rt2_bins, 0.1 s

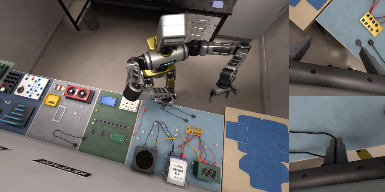R 334 -94 906, 14 -15 -98, -48 -88 7, 2. L 438 250 1065, 44 -1 -90, 0 -100 1, 109. Base. Camera 579 -273 1935, -34 6 -94, 29 96 -5

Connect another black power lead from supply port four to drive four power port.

0 124 124 122 131 126 130 255 128 128 128 128 128 128 2 128 128 128
